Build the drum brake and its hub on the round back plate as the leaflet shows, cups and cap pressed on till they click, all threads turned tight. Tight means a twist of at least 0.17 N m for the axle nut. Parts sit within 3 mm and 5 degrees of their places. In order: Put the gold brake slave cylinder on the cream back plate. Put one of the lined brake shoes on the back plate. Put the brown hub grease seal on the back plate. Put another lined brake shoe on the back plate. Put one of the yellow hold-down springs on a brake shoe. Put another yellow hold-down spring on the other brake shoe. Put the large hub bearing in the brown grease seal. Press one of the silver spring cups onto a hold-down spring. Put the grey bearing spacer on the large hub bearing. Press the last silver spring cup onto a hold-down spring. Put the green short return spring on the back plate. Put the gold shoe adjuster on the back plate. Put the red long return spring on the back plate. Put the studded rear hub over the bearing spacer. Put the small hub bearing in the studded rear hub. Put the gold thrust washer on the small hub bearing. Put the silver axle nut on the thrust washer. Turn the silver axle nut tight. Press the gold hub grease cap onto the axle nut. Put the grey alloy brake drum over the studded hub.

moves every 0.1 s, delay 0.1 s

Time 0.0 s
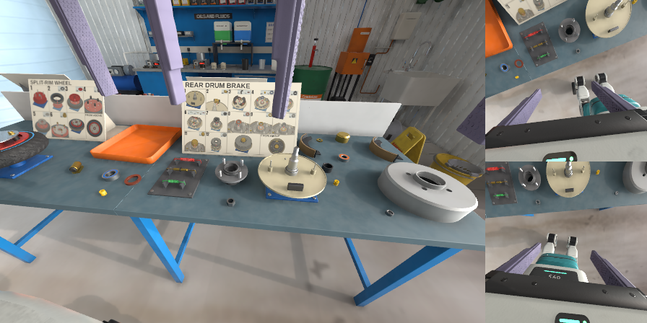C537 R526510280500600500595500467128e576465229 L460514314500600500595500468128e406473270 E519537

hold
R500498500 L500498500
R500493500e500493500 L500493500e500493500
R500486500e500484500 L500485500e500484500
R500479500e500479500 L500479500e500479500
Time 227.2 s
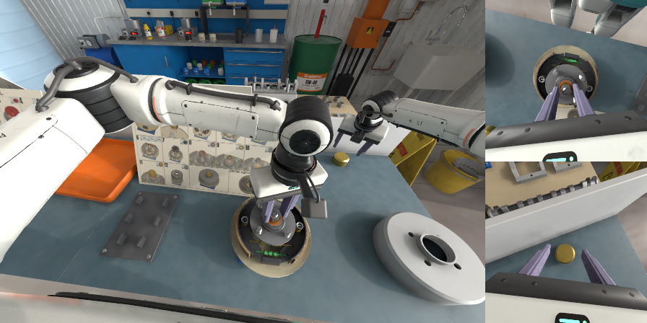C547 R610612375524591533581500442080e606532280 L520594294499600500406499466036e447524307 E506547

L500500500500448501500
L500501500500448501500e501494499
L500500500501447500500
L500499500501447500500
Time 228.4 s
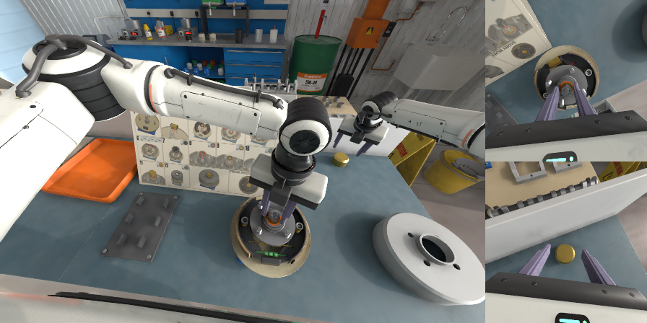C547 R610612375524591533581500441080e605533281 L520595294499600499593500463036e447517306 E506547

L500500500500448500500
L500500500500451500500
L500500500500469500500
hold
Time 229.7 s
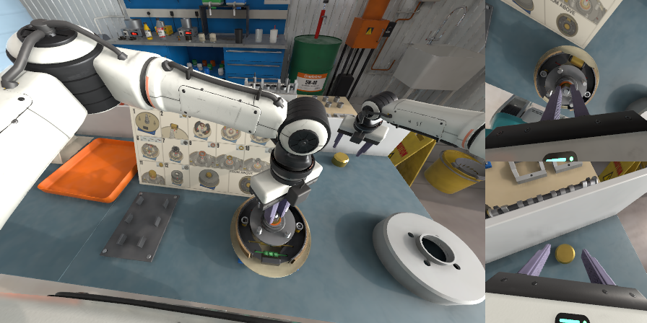C547 R610612375524591533581500441080e606533281 L520595294500600499590501544023e447514306 E506547

L500500500500552499500
L500500500500552499500
L500500500500553499500
L500500500500553499500e499504501
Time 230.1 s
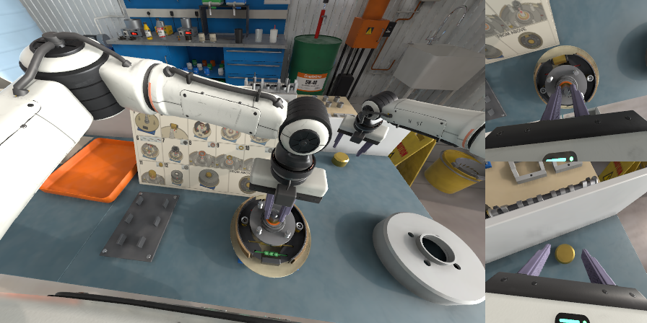C547 R610612375524591533581500441080e605533280 L520594294499600499595500468023e447517306 E506547

L500500500499553499500
L499500500499553499500
L499500500499553499500
L499500500499552499500e497505501
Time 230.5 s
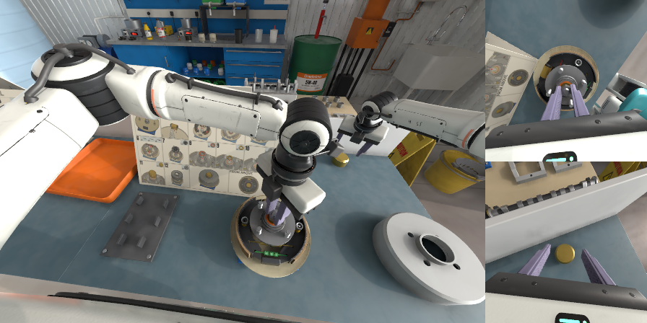C547 R610612375524591533581500441080e605533280 L521595294499600499542500409023e447520307 E506547

L499500500499552499500
L499500500499553499500
L499500500499553499500
L499500501499553499500e497504501
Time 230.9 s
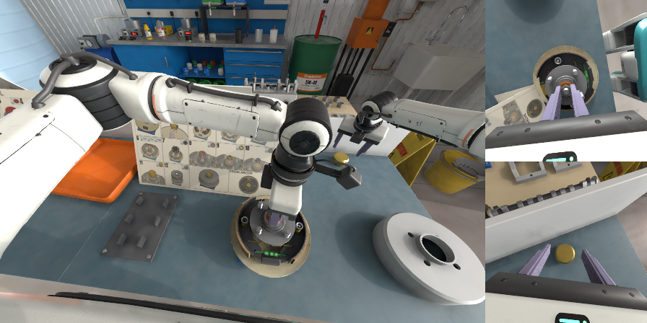C547 R610612375524591533581500442080e605533281 L521595293499600499464499407023e447522307 E506547

L499500501499553499500
L499500501499552499500
L499500501500552500500
L499500501500553500500e500501500
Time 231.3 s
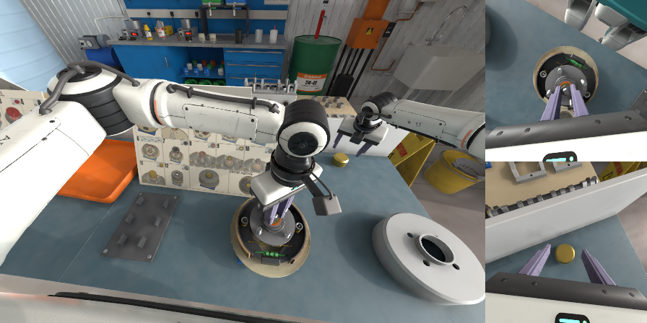C547 R610613375524591533581500441080e605533281 L521595293500600499408499461023e447525308 E506547

L499500501500553499500
L500500501500553499500
L500500501500553499500
L500500501500552499500e500502500
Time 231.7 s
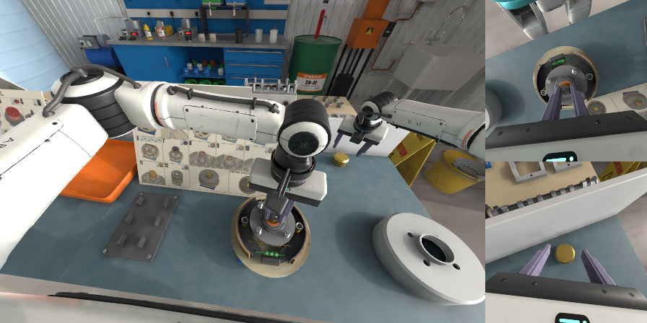C547 R610612375524591533581500442080e605533281 L520595293499600499408500540023e447526308 E506547

L500500501499552499500
L500500501499553499500
L500500501499553499500e499501500
L500500501499549499500
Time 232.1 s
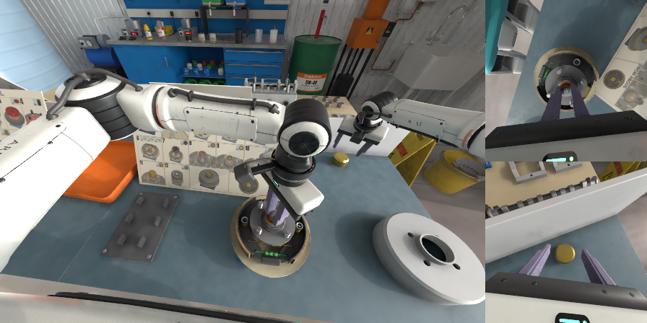C547 R610612375524591533581500441080e605533281 L520595293499600499465500594023e447527308 E506547

L500500501499530499500
L500500500499511499500
hold
hold
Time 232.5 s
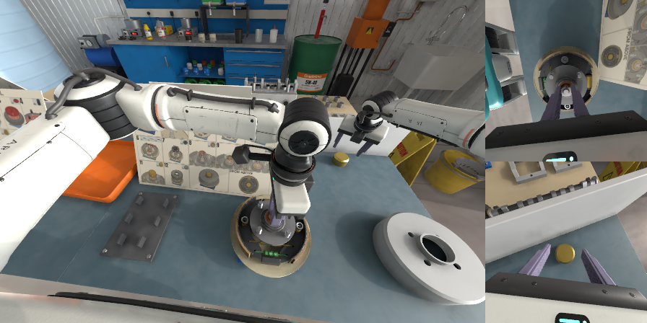C547 R610612375524591533581500441080e606533281 L520595293499600500502500600023e447527308 E506547

L500500500500499499513
hold
hold
L500500501499500500500
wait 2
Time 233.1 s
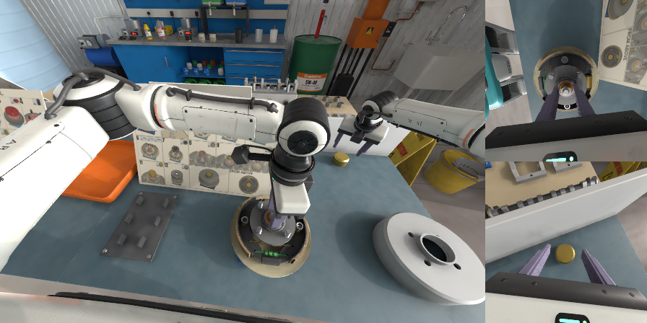C547 R610612375524591533581500441080e606533280 L520595294500600499501501600036e447527308 E506547

L501500499500496500500
L500500499501478500500
L500500500501458500500
L500500500500449500500e499496500
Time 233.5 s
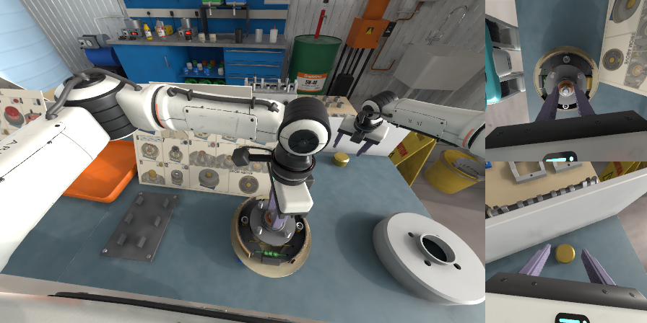C547 R610612375524591533581500441080e606533280 L520595293500600499487501599036e447527308 E506547

L500500500500447500500
L500500500501447500500
L500500500501447500500
L500500500500447500500e502495499
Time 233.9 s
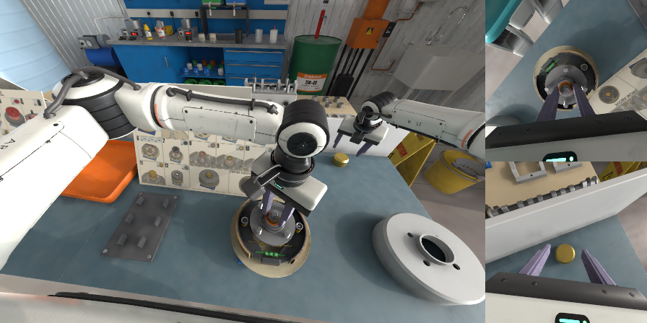C547 R610612375524591533581500441080e605533281 L520595294500600500420500560036e447527308 E506547

L500500500500447500500
L500500500500447500500
L500499500500447500500
L500500501500447501500e501495500
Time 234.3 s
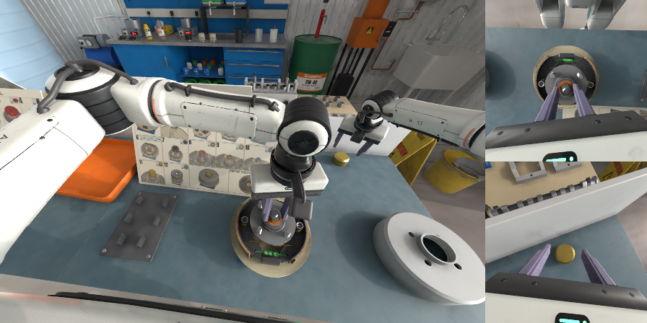C547 R610611375524591533581500442080e606532280 L520594293500600500401500484036e447524307 E506547

L500500501500447501500
L500500500501447500500
L499501499501448500500e501495499
L499500500500448500500
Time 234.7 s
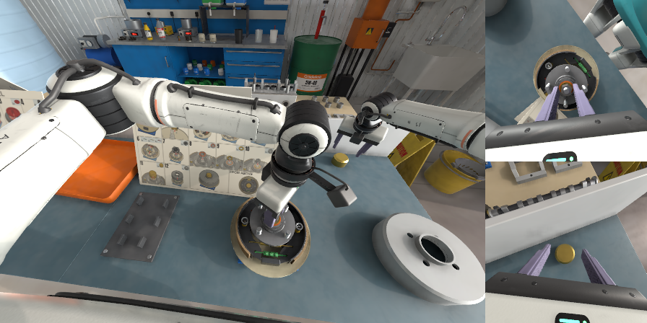C547 R610613375524591533581500441080e605533281 L520595294499600500443500418036e447524307 E506547

L500500500500447500500
L500500500500447500500e501494499
L500500499500447500500
L500499500500447500500
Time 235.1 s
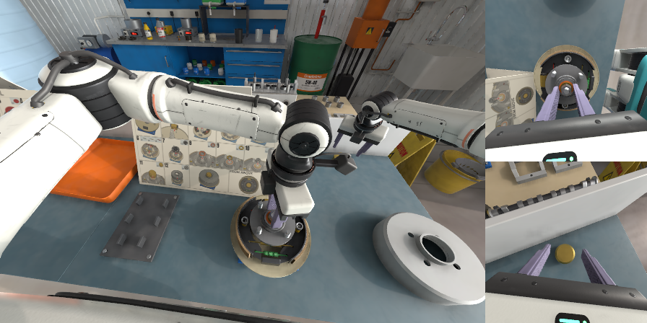C547 R610612375524591533581500442080e606533280 L520595294499600500520500402036e447521307 E506547

L500500500500447500500
L500500500500447500500e500493499
L500500500500447500500
L500500500500447501500
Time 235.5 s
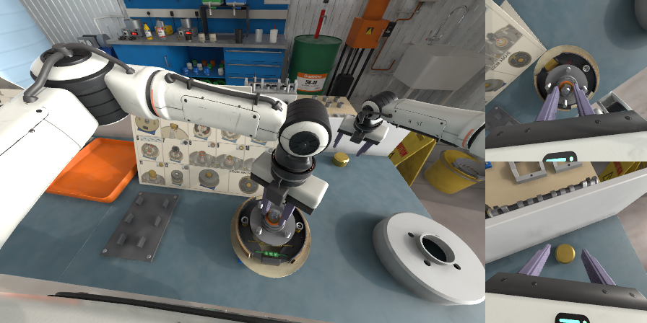C547 R610612375524591533581500442080e606533280 L520595294499600500585501447036e447519307 E506547

L501500500500447500500e502492498
L501500500500448500500
L500500499500451500500
L500500500500469500500
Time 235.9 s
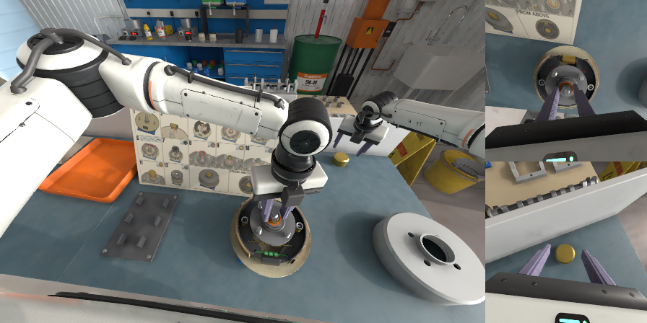C547 R610612375524591533581500441080e605533281 L520595294499600499597501524036e448516306 E506547

hold
hold
L500500500500500500464
hold
hold
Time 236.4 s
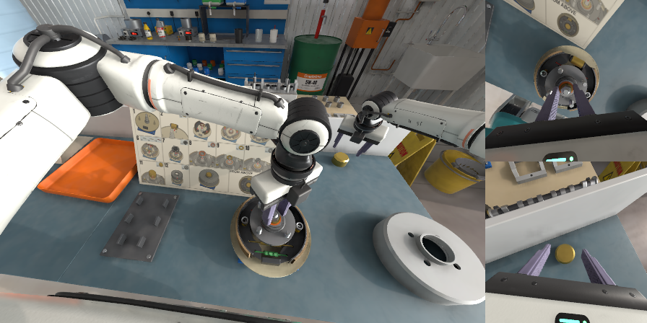C547 R610612375524591533581500442080e606533280 L520595294499600499587501549036e448515306 E506547

hold
hold
hold
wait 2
L500500500500522500500
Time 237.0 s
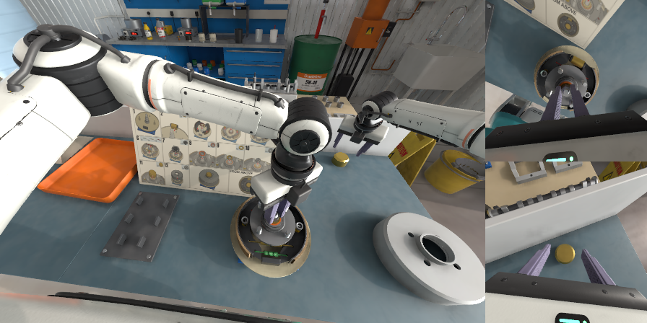C547 R610612375524591533581500441080e606533280 L520595294499600499587501549023e448515306 E506547

L500500500500544499500e499504501
L500500500499551499500
L500500500499552499500
L500500500499552499500
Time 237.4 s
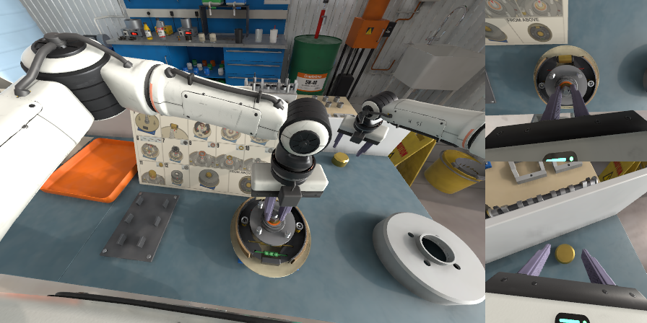C547 R610612375524591533581500441080e605533281 L520595294499600499599501490023e448517306 E506547

L499500500499552499500e498505501
L499500500499552499500
L499500500499552499500
L499500500499552499500
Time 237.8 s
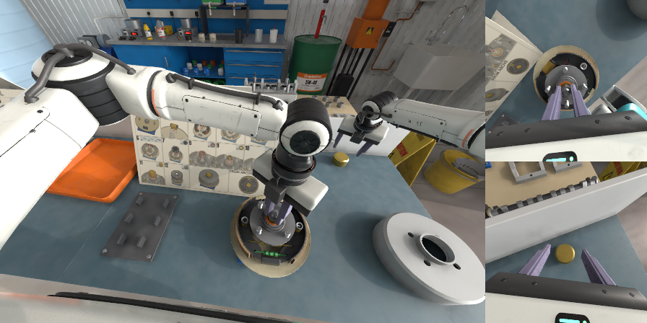C547 R610612375524591533581500441080e605533281 L520595294499600499562500422023e447520307 E506547

L499500500499552499500e497504501
L499500500499552499500
L499500500499552499500
L499500500499552499500
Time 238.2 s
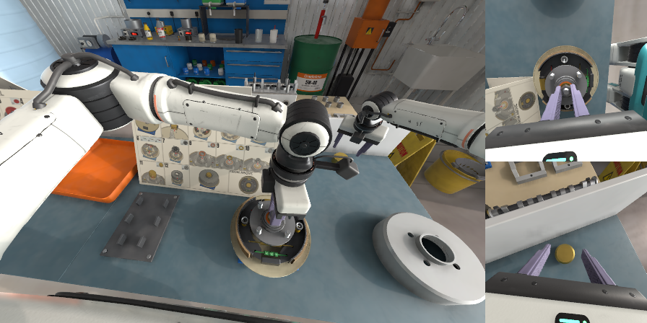C547 R610612375524591533581500441080e605533281 L521595293499600499488499401023e447522307 E506547

L499500500499552500500e500503500
L499500501499551500500
L499500501499551500500
L499500501499552500500e498504501
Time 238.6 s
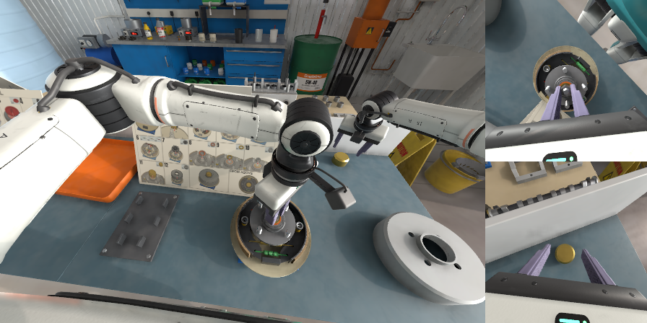C547 R610612375524591533581500441080e605533281 L521595293499600499421499438023e447524307 E506547

L499500501499549500500
L499500501499534500500
L499500501499517500500
L499500501499510500500
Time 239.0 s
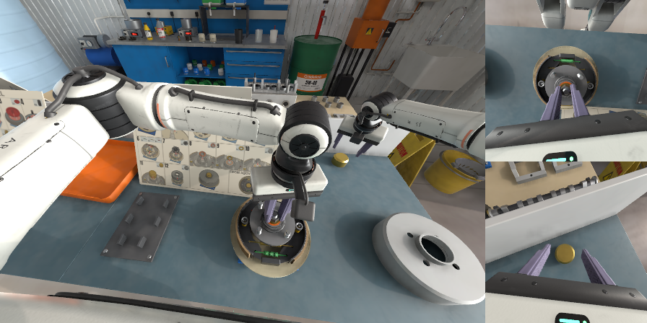C547 R610613375524591533581500441080e605533281 L520596293499600499400499494023e447526308 E506547

L499500501499508500500
L499500501499508500500
L500500501499508500500
L500500501500508500500
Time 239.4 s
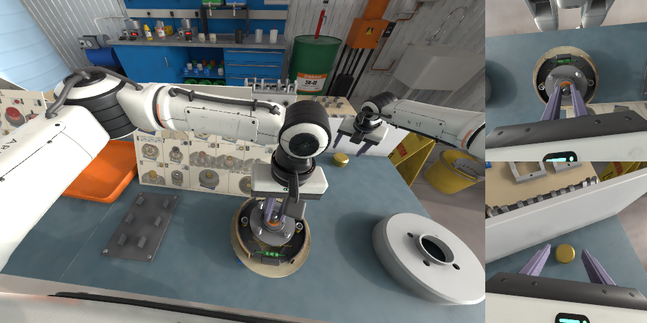C547 R610613375524591533581500442080e605533281 L520596293499600499400499506023e447527308 E506547

L500500501500508500500
L500500501500509500500
L500500501500509500500
L500500501500508500500
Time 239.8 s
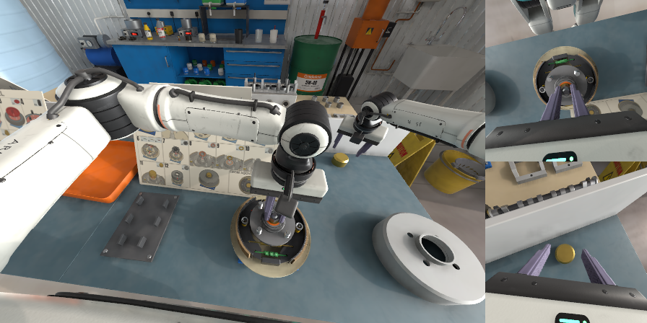C547 R610613375524591533581500442080e605533281 L520596293499600499402499519023e447527308 E506547

L500500501500508500500
L500500501500509500500e498497500
L500500501499509500500
L500500501499509500500
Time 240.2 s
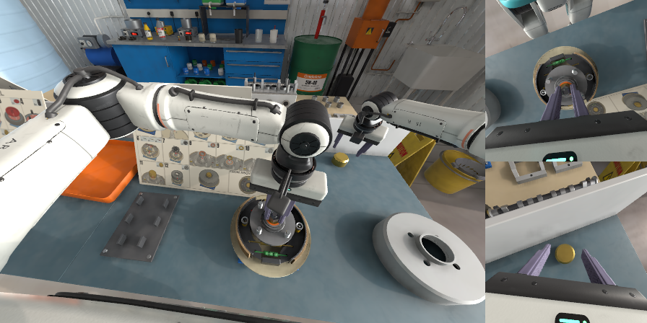C547 R610612375524591533581500441080e605533281 L520595293499600499405499530023e447526308 E506547

L500500501500509499500
L500500500500497500500
hold
hold
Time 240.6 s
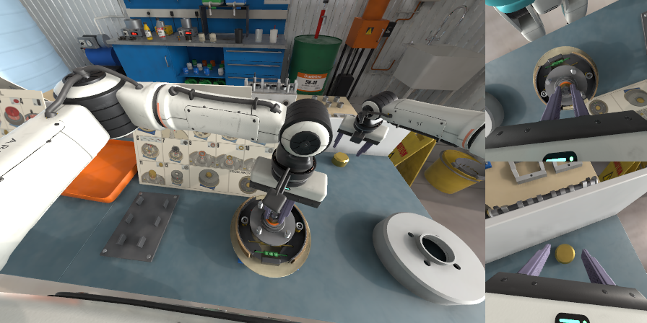C547 R610612375524591533581500441080e606533280 L520595293499600499406499534023e447526308 E506547

hold
hold
L500500500500510500500
L500500500500521500500
L500500500500526500500
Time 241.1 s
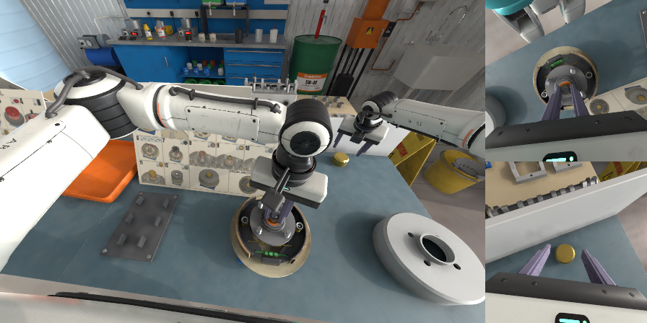C547 R610612375524591533581500441080e605533281 L520595293499600499409499542023e447527308 E506547

L500500500499524500500
L500500500499515500500
L500500500500506500500
hold
